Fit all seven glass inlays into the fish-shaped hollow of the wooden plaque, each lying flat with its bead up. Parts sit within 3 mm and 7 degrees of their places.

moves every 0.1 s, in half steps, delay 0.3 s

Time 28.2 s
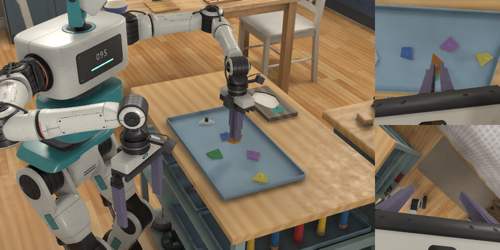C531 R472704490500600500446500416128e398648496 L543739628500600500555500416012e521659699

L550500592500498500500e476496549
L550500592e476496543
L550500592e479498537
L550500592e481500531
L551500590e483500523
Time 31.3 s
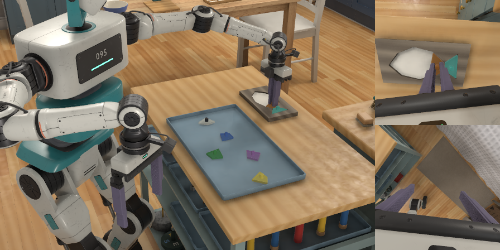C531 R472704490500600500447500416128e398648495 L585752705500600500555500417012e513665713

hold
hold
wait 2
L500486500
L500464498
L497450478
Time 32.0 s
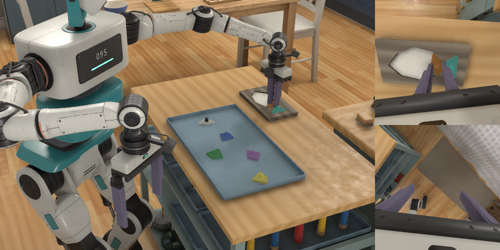C531 R472704490500600500446500416128e398648495 L585752704500600500555500417024e513665713

L488448447500498500500e496474510
L481460417e502478502
L478480401500496500500e506486492
L476494395
L476498391498496502500
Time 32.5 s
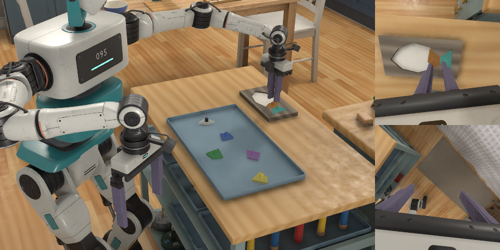C531 R472704490500600500447500416128e398648495 L584741697500600500556500417024e512660715

L476500391
L476500391500496500500
L476500393500496500500
L476500393498496500500
L478502393498496500500
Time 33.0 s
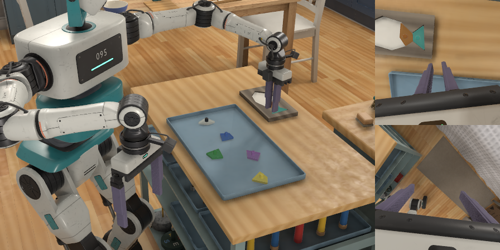C531 R472704490500600500446500416128e398648496 L578740671500600500559500419024e516659710

L478500391500496500500e522496437
L476500391500496500500e521494431
L476498391498496500500e517496431
L476500393498496500500
L478500393500496500500
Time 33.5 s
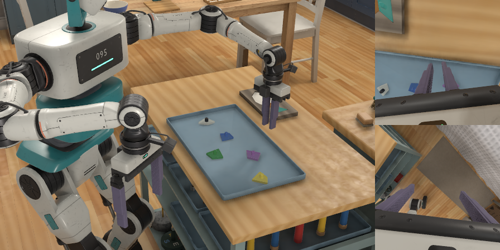C531 R472704490500600500446500416128e398648496 L572740641500600501562500421024e522659695

L476500393
L476500391498498500500
L478502395498496500500
L480504403
L483510419
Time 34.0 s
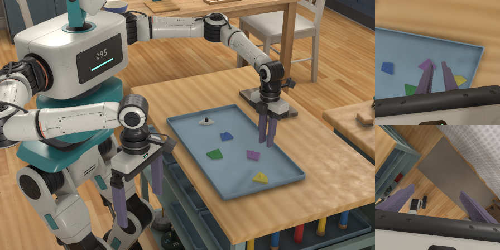C531 R472704490500600500446500416128e398648496 L565740612500600501565501424024e525659673

L486522443500498498500
L493522468
L499512486
L500502498498500500500
L500500500
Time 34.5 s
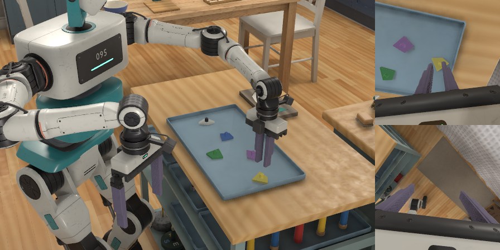C531 R472704490500600500446500416128e398648496 L560742588500600501566501425024e522663651

hold
hold
L502520500
L502540502
L500546502
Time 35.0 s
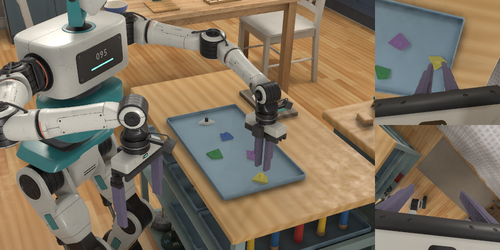C531 R472704490500600500447500416128e398648496 L559744587500600500567500426024e521664650

L500538500
L500522500
hold
hold
hold
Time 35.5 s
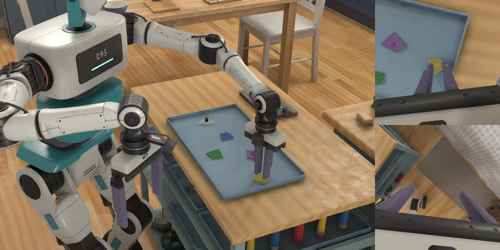C531 R472704490500600500446500416128e398648495 L560752587500600500567500425024e520668648

L500500500500500500476
hold
hold
hold
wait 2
L500488498
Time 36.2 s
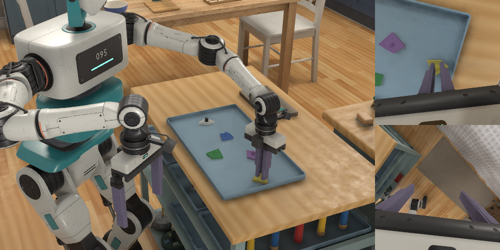C531 R472704490500600500446500416128e398648495 L560753587500600500567500425013e520669648

L500464500
L503444516500502500500
L506436542500504500500
L509448570500506500500
L512470593500508502500
L514488605500510502500
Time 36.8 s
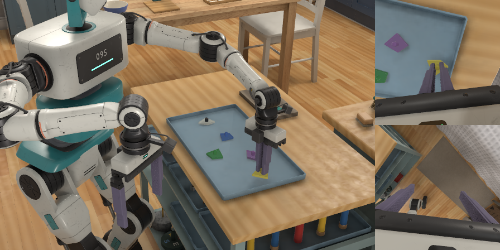C531 R472704490500600500446500416128e398648495 L560747588500600500566500425012e522665651

Re502500500 L516498607500512502500e502488594
L516500609502512502500
L514500607502512502500
L514500609502512500500
L516500607500512500500
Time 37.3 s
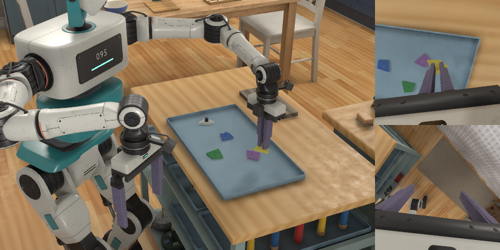C531 R472704490500600500446500416128e398648496 L563739612501600499560499420012e525659676

L516500607500512500500
L516500607502514500500
L514500609502514500500
L514500609502512502500
L514500607500512502500
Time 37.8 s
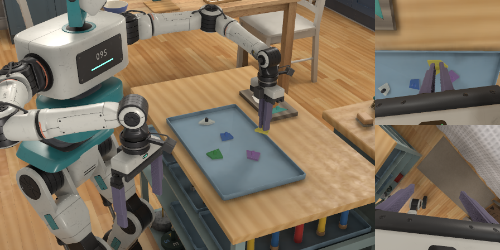C531 R472704490500600500446500416128e398648496 L568739642500600499550499413012e520659699

L516500607500512500500
L516500607502512500500
L516500607502512500500
L516500607500512500500
L516500607500510500500
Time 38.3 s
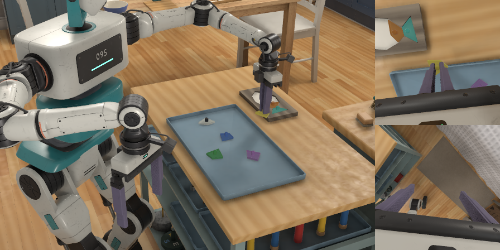C531 R472704490500600500446500416128e398648495 L572739674500600500538500407012e511659718

L514504603502508500500
L512510593502508498500e487496516
L509518572502506498500
L506530544
L503532520
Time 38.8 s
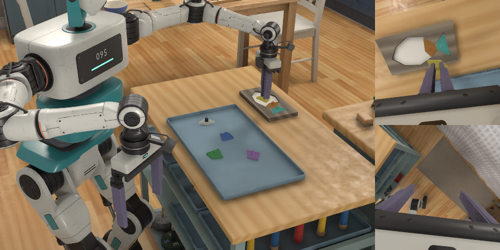C531 R472704490500600500446500416128e398648496 L576740700499600500529500404012e506660724

hold
hold
hold
L500500500
L500504500
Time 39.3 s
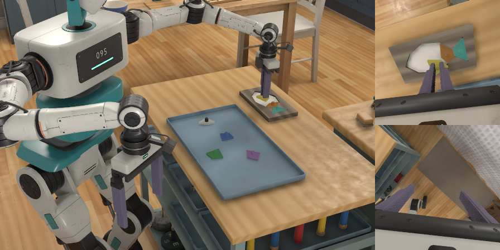C531 R472704490500600500446500416128e398648495 L577746711500600500527500404012e506660724

L500512500
L500518498
L500518500
L500516500
L500514500
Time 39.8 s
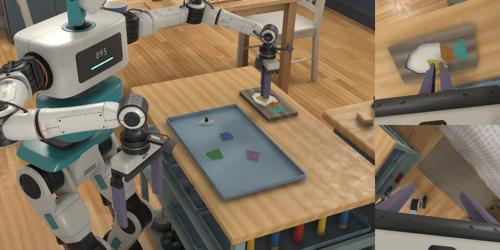C531 R472704490500600500446500416128e398648495 L577747711500600500527500404012e506661724

L500512498
L500510498
L500508498
hold
hold
